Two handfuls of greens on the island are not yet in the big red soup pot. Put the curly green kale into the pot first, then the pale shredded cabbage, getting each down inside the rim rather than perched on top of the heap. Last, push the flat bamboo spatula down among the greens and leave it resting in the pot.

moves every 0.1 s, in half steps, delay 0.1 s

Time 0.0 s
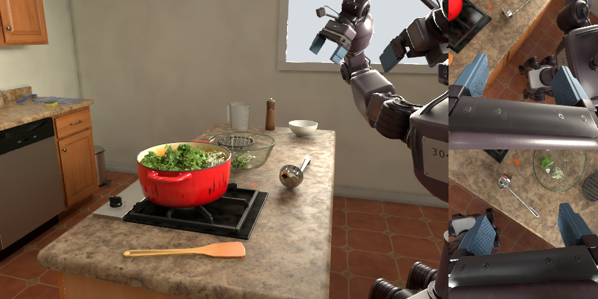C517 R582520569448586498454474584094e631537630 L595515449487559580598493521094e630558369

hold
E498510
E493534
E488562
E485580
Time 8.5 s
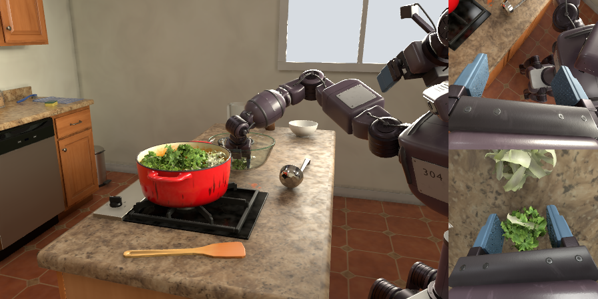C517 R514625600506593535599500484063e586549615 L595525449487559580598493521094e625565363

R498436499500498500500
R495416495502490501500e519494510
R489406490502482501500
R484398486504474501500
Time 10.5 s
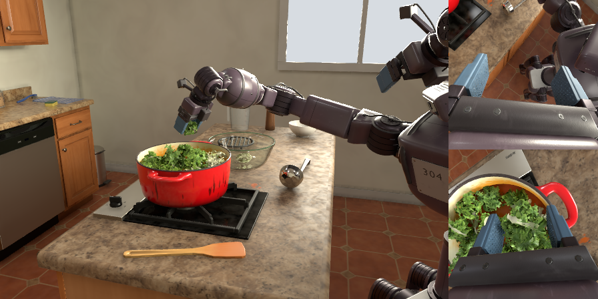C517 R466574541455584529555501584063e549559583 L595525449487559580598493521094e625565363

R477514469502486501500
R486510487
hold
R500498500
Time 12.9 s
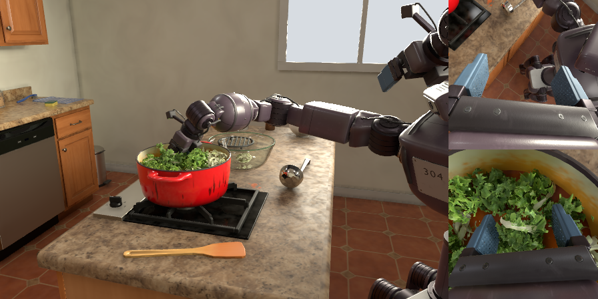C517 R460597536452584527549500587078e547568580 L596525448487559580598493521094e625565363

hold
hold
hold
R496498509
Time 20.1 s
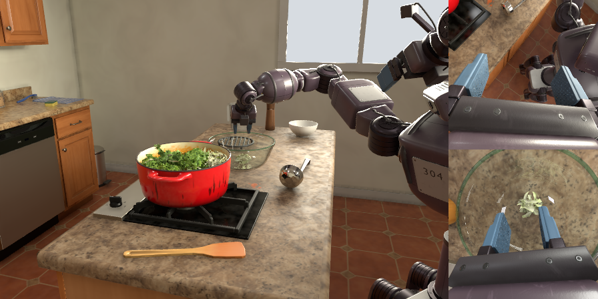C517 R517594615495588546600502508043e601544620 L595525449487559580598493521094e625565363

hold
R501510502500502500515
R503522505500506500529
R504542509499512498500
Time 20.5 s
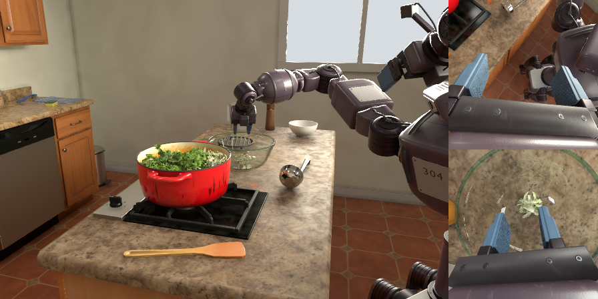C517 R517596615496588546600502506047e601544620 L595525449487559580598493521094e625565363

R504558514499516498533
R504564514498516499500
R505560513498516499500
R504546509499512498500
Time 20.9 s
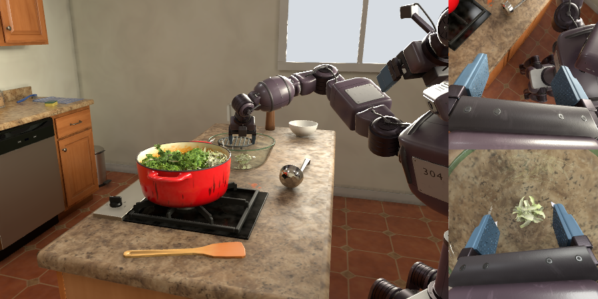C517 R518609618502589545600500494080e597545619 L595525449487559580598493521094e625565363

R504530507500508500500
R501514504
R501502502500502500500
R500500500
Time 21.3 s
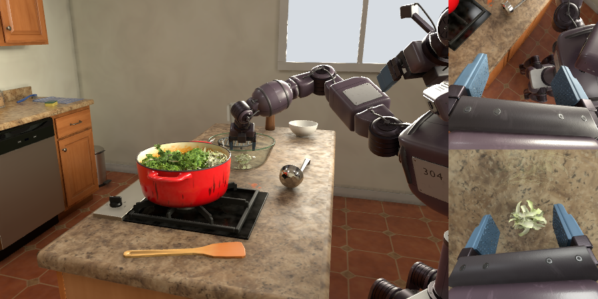C517 R518613619504589545600500490080e596545619 L595525449487559580598493521094e625565363

hold
hold
hold
R502510499500502500500
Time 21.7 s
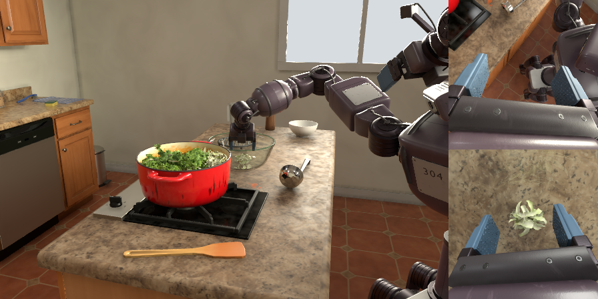C517 R518613619504589545600500490080e596545618 L595525449487559580598493521094e625565363

R502524499500504500500
R504540499500506500500e490512501
R504548499500506500500
R502544499
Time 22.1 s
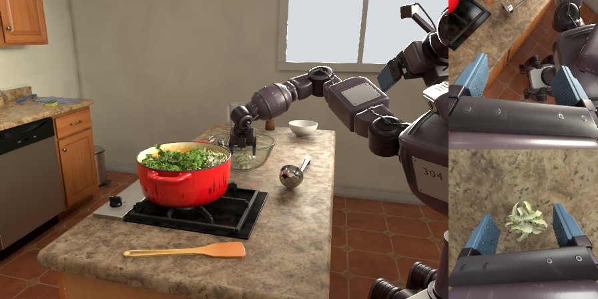C517 R519622619506589545599500486080e594547618 L595525449487559580598493521094e625565363

R502534499500502500500
R500524500
R500516500498500501464
R500508500
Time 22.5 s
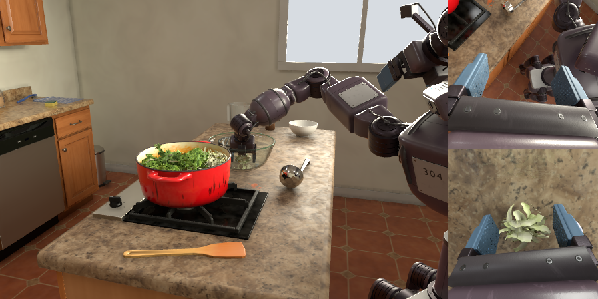C517 R519627619506589545599500486079e592548618 L595525449487559580598493521094e625565363

hold
hold
hold
hold
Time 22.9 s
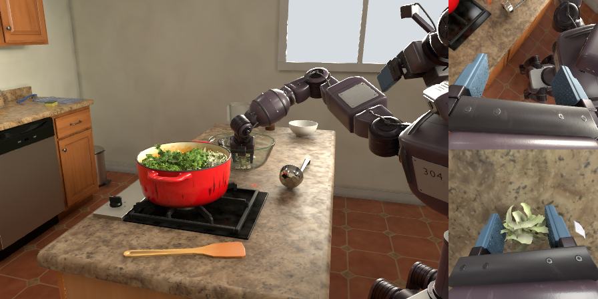C517 R519626618506589544599500486061e592548618 L595525449487559580598493521094e625565363

hold
hold
hold
hold
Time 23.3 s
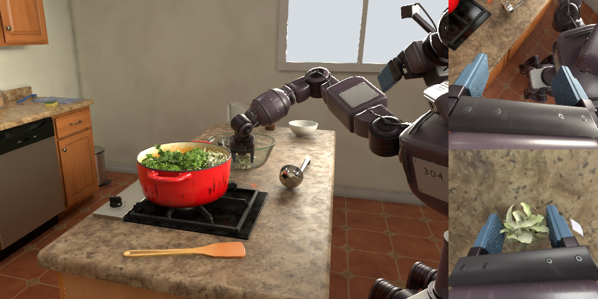C517 R519626618506589544599500486063e592548618 L595525449487559580598493521094e625565363

R498504501
R498490501
R498472501
R500444500500496500500
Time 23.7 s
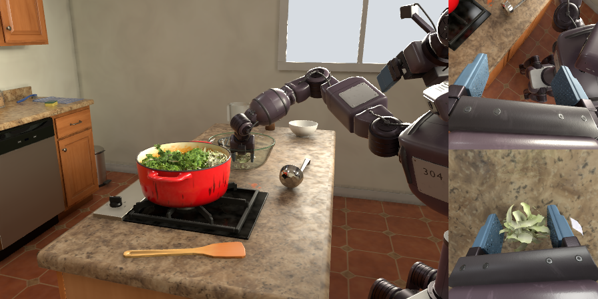C517 R519624618506589544599500486064e593547618 L595525449487559580597493521094e625565363

R499422496500490500500
R496414491502482501500e529492509
R490418484502472501500
R487422481501462502500
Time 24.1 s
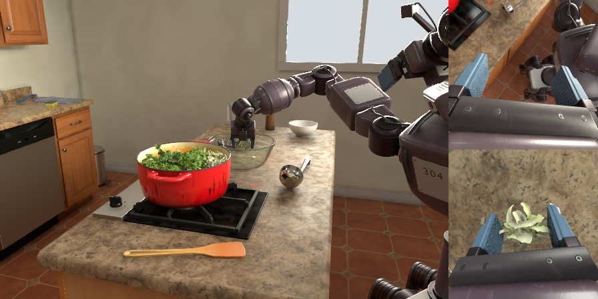C517 R518606616500589546600501499064e599545619 L595525449487559580598493521094e625565363

R488424478501456502500
R488428476501454502500
R484434469501454502500e516502506
R479444458501454504500
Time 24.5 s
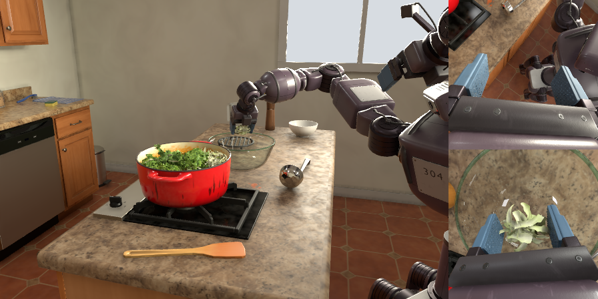C517 R515590611483589543595502532064e604543621 L595525449487559580598493521094e625565363

R476452446501454504500
R474458439502454501500
R473464435501454502500
R472468431501454502500
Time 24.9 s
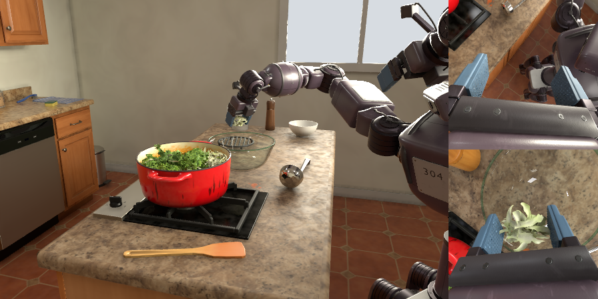C517 R510581599468588536578503562064e602544620 L595525449487559580598493521094e625565363

R474466430501454504500
R473468428501454504500
R474472430501454502500e469514493
R471480429501454502500e465516493
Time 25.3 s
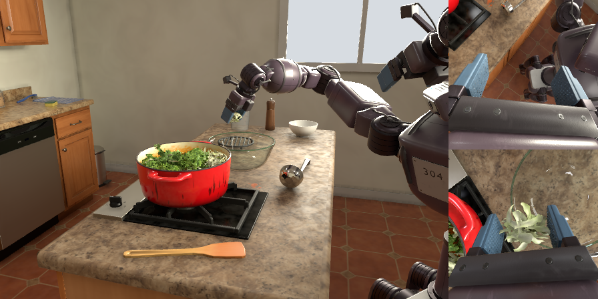C517 R504574583456587523552503585064e596546619 L595525449487559580598493521094e625565363

R471486427501454502500
R472492425501454504500
R474498422499454504500
R473500420499454502500
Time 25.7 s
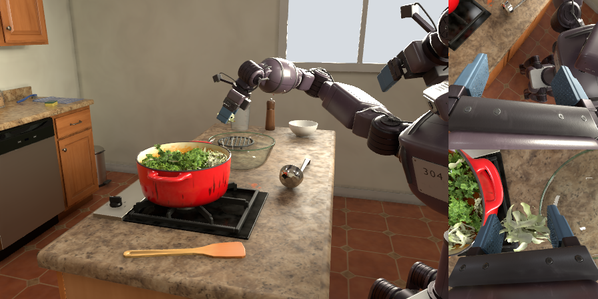C517 R498572565449586505516503599064e589548616 L595525449487559580598493521094e625565363

R474500422501454502500
R474500422501454504500
R474498422501454504500
R474500422501454502500
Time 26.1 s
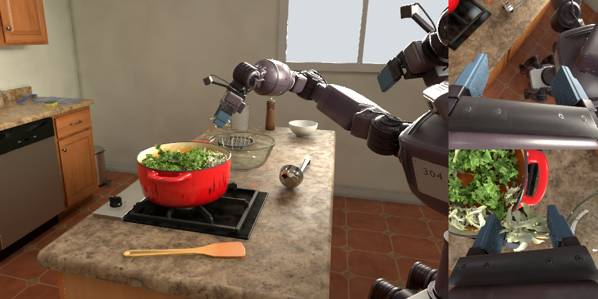C517 R493572550448585490486502599064e579550612 L595525449487559580598493521094e625565363

R476502422501454502500
R476506422501456502500
R477510425501456502500
R478512429501458504500
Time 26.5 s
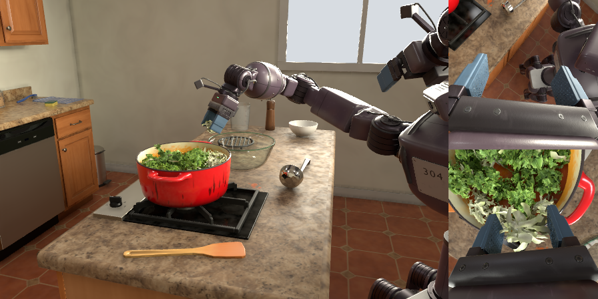C517 R487573534453585474453501588064e569553605 L595525449487559580598493521094e625565363

R482514437499462504500
R487512452499470502500
R490508470500480500500
R496504485500490500500
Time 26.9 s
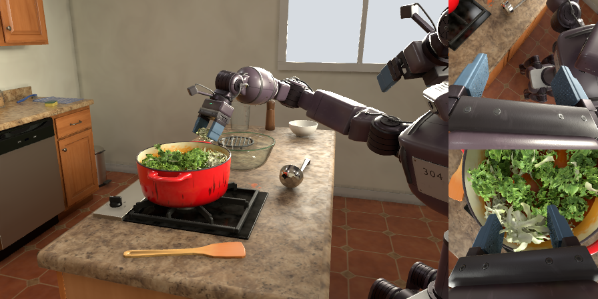C517 R484576523459584464435500576064e563555599 L595525449487559580598493521094e625565363

R499502496
hold
hold
hold
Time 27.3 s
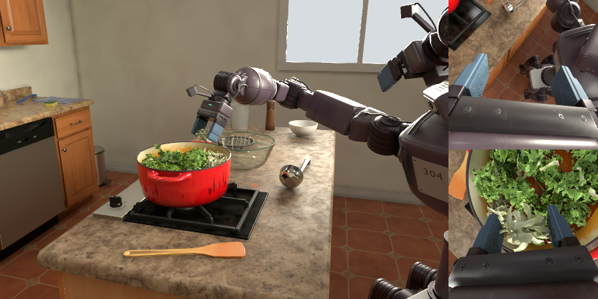C517 R484576522459584463434500575064e562555599 L595525449487559580598493521094e625565363

R500500500e503490497
Re505484497
hold
R500502500e504486499 Le499502498
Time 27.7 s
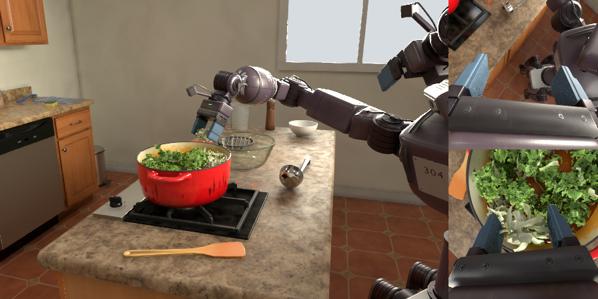C517 R484575522459584463434500575064e563553599 L596525449487559580598493521094e626565363

Re505484497
hold
Re503490497
hold
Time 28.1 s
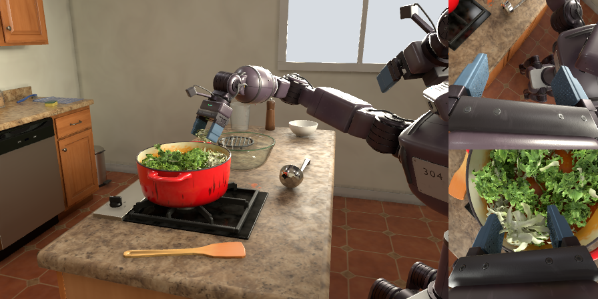C517 R484576522459584463434500575064e564551599 L595525449487559580598493521094e626565363

Re505486497
hold
R500496500e506488498
Re505484497
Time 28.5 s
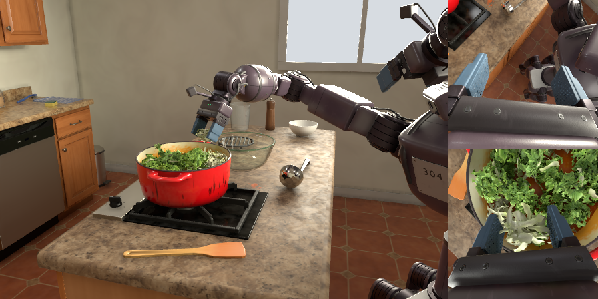C517 R484576522459584463434501575064e565548598 L595525449487559580598493521094e625565363

hold
Re503488497
hold
Re505486497
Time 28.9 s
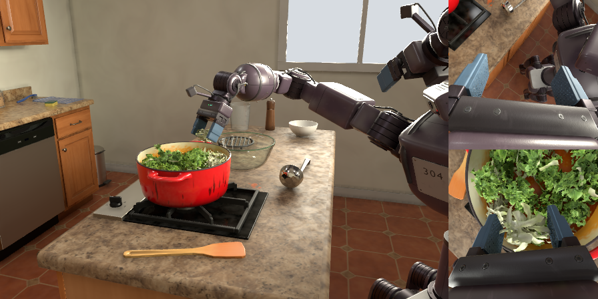C517 R484576522459584463434501575064e565545598 L595525449487559580598493521094e626565363

Re505482495
hold
Re505484497
hold
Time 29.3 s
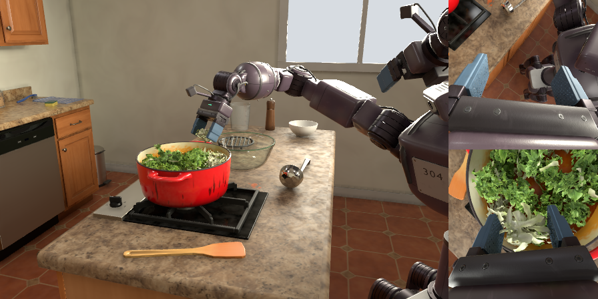C517 R484576522460584463434501575064e566542597 L595525449487559580598493521094e625565363

Re504480493
hold
R498498501
hold
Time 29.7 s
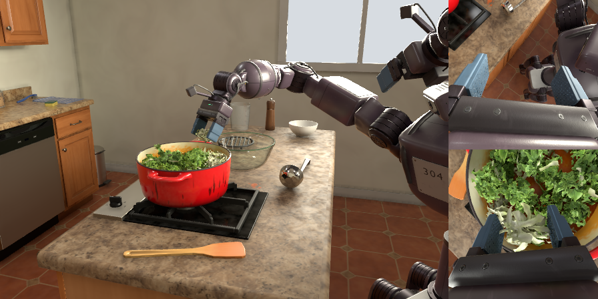C517 R484576522460584463434501575064e567540597 L595525449487559580597493521094e625565363

hold
hold
R495516497
R493530496502500499500
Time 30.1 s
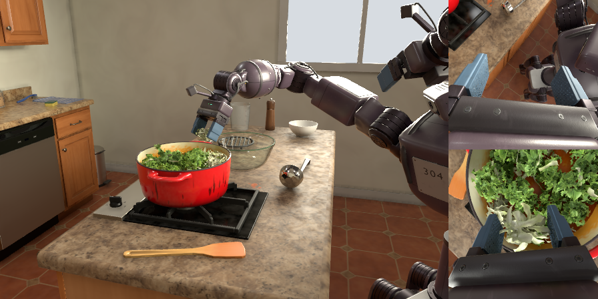C517 R483577522460584463433501575064e567540596 L595525449487559580598493521094e625565363

R488544495e486516495
R486552493e484522496
R487554497e487520497
R491542496e491514498
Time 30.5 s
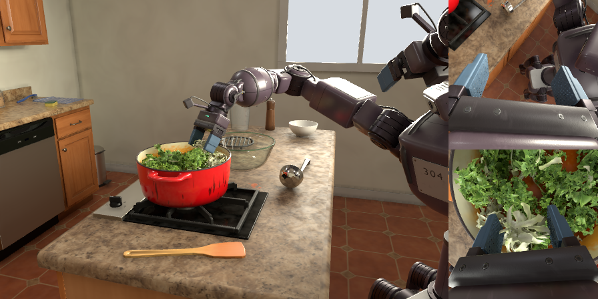C517 R481587521460584464433500575064e564543595 L595525449487559580597493521094e625565363

R497532497e494512500
R499530498e494512500
R498530499
R498530499
